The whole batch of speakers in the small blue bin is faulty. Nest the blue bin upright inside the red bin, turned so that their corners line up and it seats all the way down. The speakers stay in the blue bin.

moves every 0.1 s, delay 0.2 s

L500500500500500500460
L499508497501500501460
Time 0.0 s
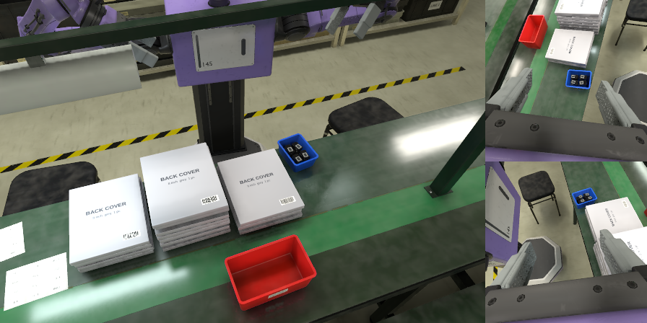C549 R447612433575565512523491403094e355627470 L563606445452568445456536582094e615627529

L497520491503500503460
L494536484506501505462
L492550477508501507500
L490559474509501508500
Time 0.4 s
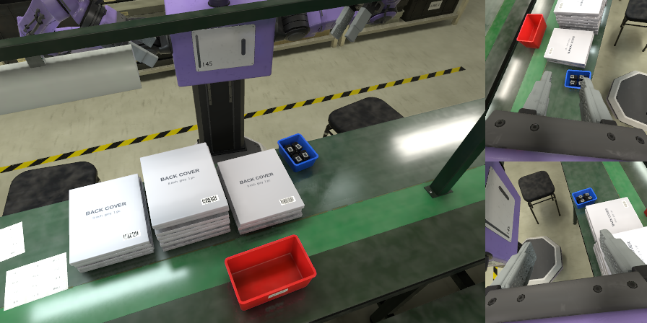C549 R447612433575565512523491403094e355627470 L562611442450568447455532583016e615629529

L489562472510501509500
L489563472510501509500
L489563472509501509500
L489563472509501509500
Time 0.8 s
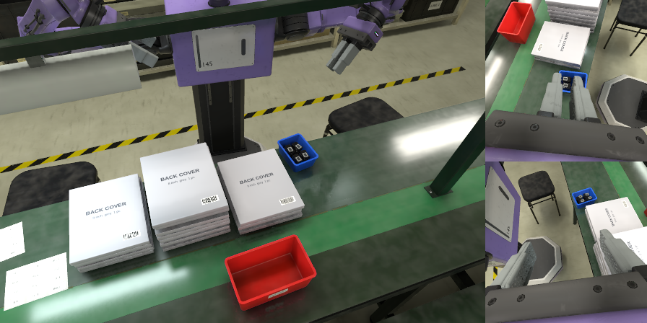C549 R447612433575565512523491403094e355627470 L558631433442568455454518587016e615631528

L489563472509501508500
L490563471509501508500
L489563471508501508500
L490561472508501507500
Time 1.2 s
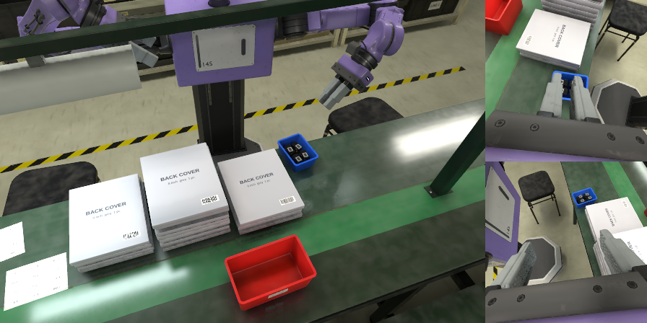C549 R447612433575565512523491403094e355627470 L555652424435567464454504589016e616631522

L491559476507501507500
L494553481506500505500
L496545488504500504500
L498531493
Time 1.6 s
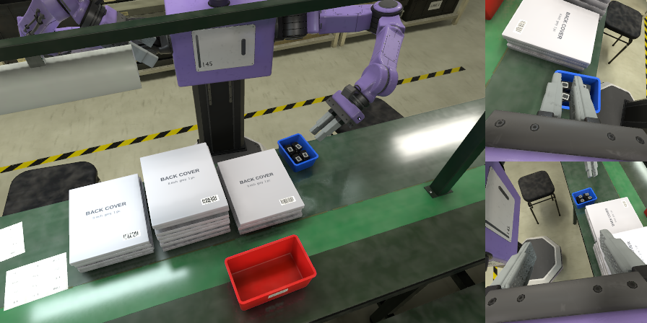C549 R447612433575565512523491403094e355627470 L552670416430564470456494589016e615630514

L499517498501500501500
hold
hold
hold
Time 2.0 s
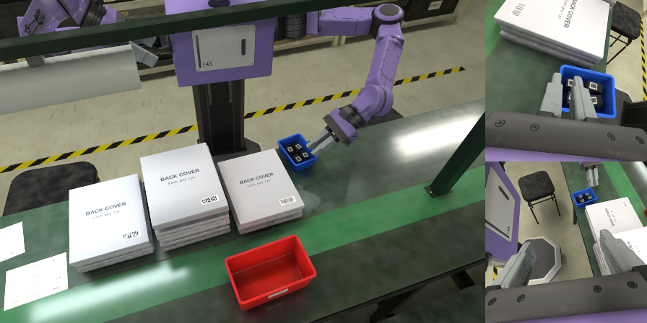C549 R447612433575565512523491403094e355627470 L551680414428563472456490589016e614631509

L492509494
L485518490
L481524489
L485522491
L491515495
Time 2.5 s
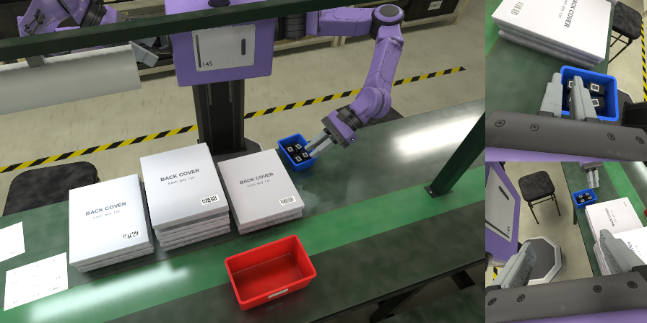C549 R447612433575565512523491403094e355627470 L548684412428563472456489589016e613631504

L496508498
hold
hold
hold
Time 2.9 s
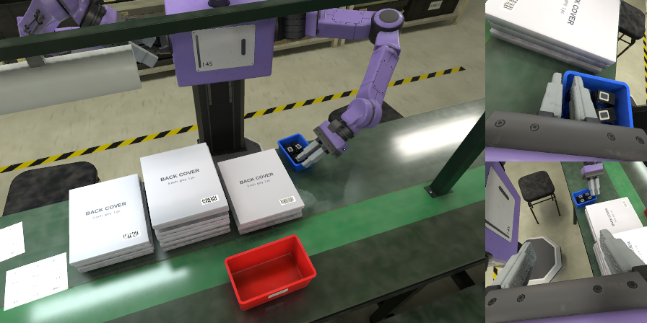C549 R447612433575565512523491403094e355627470 L545689410428563472456490589016e613632502

L500500500500500500484
hold
hold
hold
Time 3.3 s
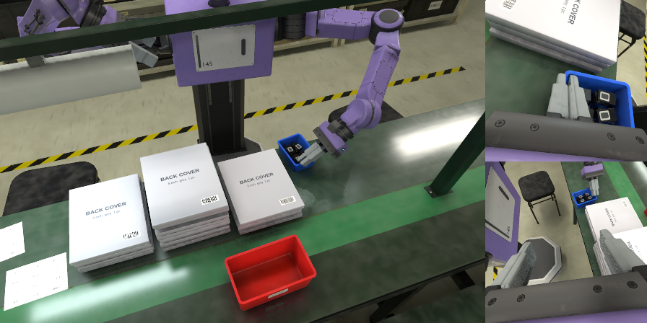C549 R447612433575565512523491403094e355627470 L545689410428563472456490589001e613632501

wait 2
L500491500500499500500
L501482499500497500500
L503466498500495500500
L506456495500493501500
L512446487500489501500
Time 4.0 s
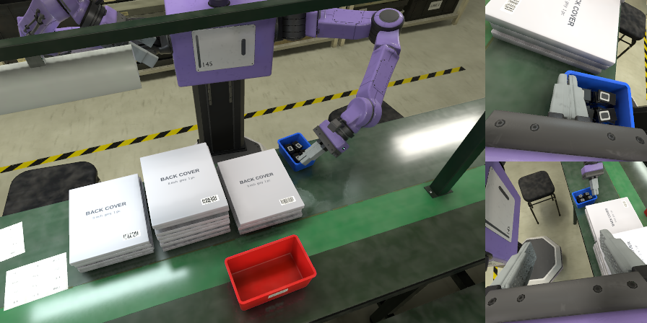C549 R447612433575565512523491403094e355627470 L545686410429564470454490588001e613631503

L518443477500486500500
L519451460500483500500
L515464446500480500500
L504479436500478500500
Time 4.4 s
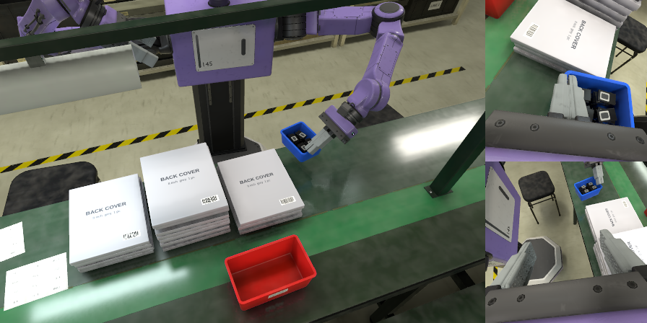C549 R447612433575565512523491403094e355627470 L550668405433563461443490582001e613626505

L495488434500476500500
L487493438500476500500
L484496443500475500500
L483498448499475500500
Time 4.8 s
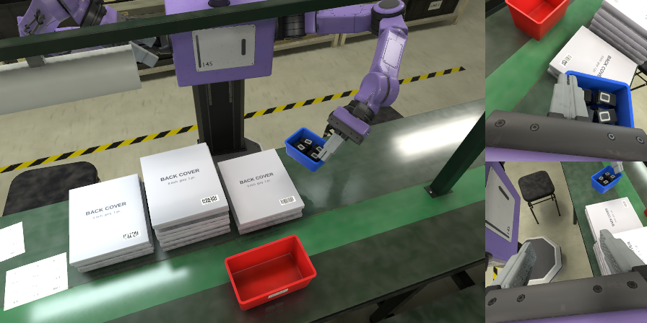C549 R447612433575565512523491403094e355627470 L551661384444564446425489565001e607619492

L483500452499474500500
L483500455499474500500
L484500457500475500500
L484500458500475500500
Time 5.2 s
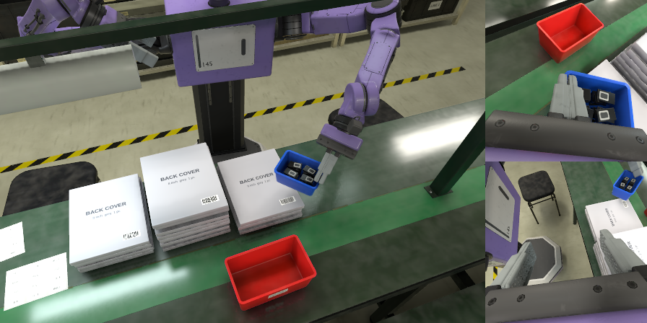C549 R447612433575565512523491403094e355627470 L547660369460564434411489544001e599613482

L485501459500475500500
L485501459499475499500
L485500459499475499500
L484501457499475499500
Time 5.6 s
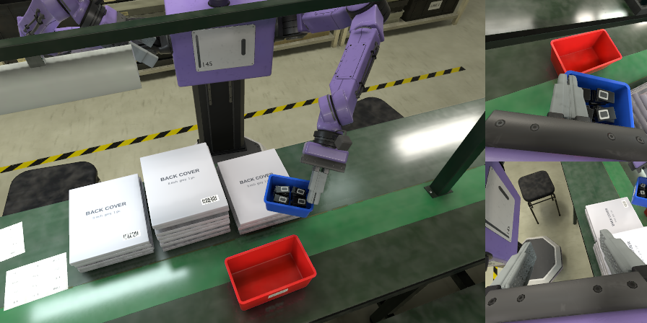C549 R447612433575565512523491403094e355627470 L541660353483564425402489513001e576601468

L483502456500475500500
L483505455500476500500
L484507458500478500500
L486513467499483500500
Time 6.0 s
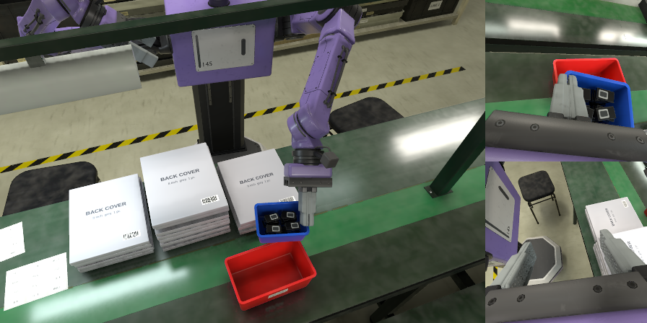C549 R447612433575565512523491403094e355627470 L536660338505564423402490485001e554606457

L490516477499487500500
L494514488
hold
hold
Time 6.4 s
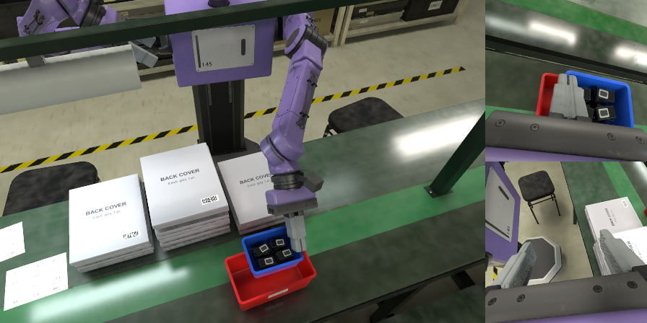C549 R447612433575565512523491403094e355627470 L532664327520563425406490466001e538625450

hold
hold
hold
L502509501500499500500
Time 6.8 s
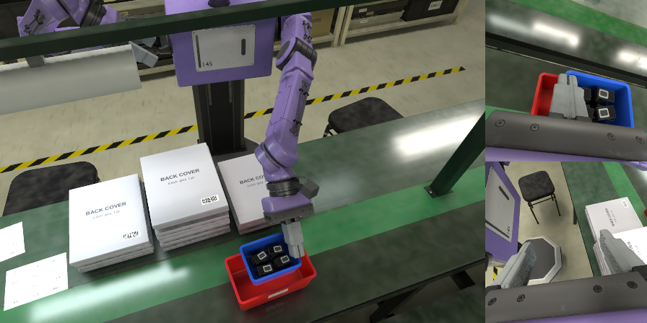C549 R447612433575565512523491403094e355627470 L532665327521563425407490465001e537627450

L504518501
L504531501
L503539500
L501543500
L500539500
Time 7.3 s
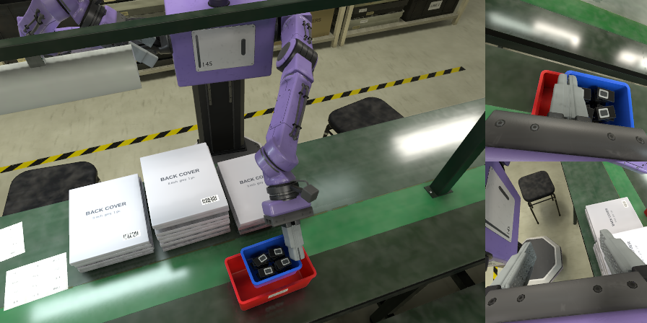C549 R447612433575565512523491403094e355627470 L532670327522563426407490464001e538628449

L500531501
L500523501
L500515501
L500510500
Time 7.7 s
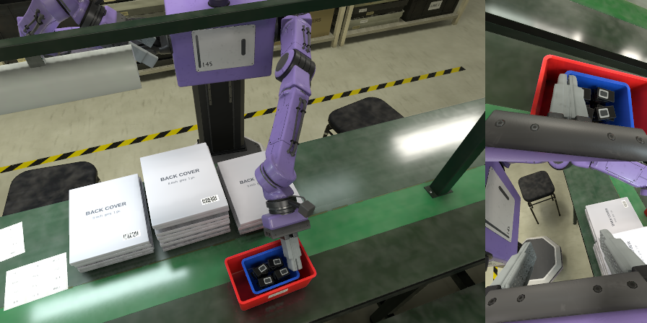C549 R447612433575565512523491403094e355627470 L533685327522563426407490464001e537637449

hold
hold
hold
hold
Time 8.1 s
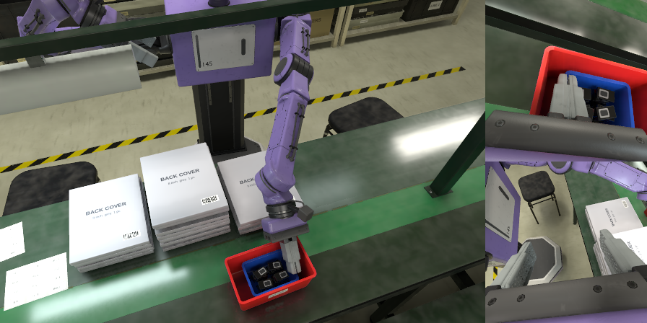C549 R447611433575565512523491403094e355627470 L533687327522563425407490464001e536639449

L500500500
hold
hold
hold
hold
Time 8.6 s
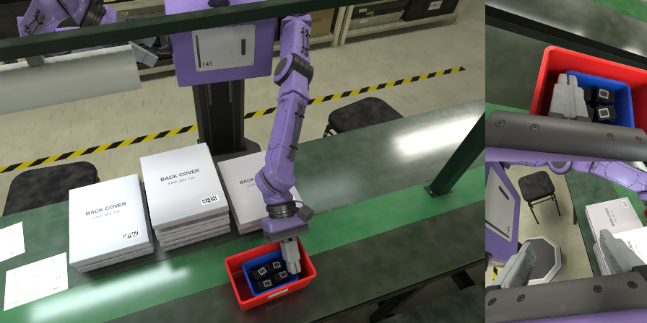C549 R447612433575565512523491403094e355627470 L533687327522563426407490464001e537639449

hold
hold
hold
L500500500500500500513
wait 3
L500497500
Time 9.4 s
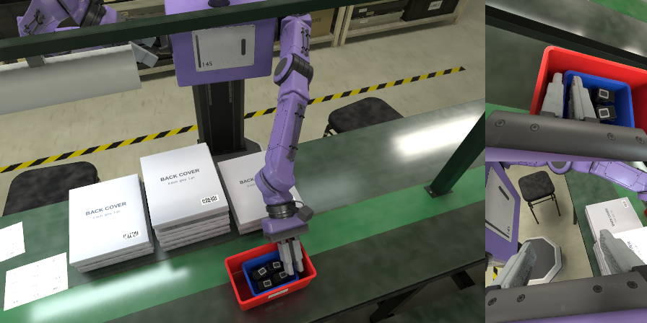C549 R447612433575565512523491403094e355627470 L533687327522563426407490464014e536639449

L499489501
L499477501
L499460504
L498448509
L497445519
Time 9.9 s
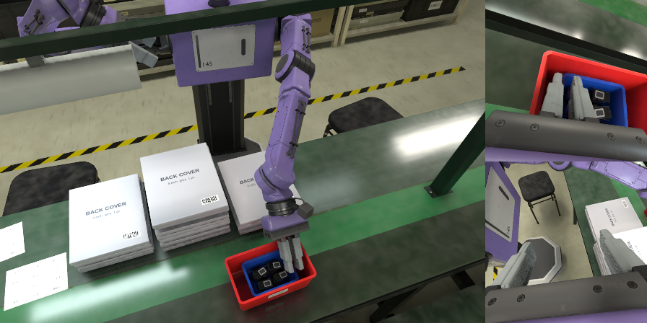C549 R447612433575565512523491403094e355627470 L532683327522563426407490464014e537636449

L495452529500500500540
L496462532501500500540
L497472528501500500540
L498483517501500500540
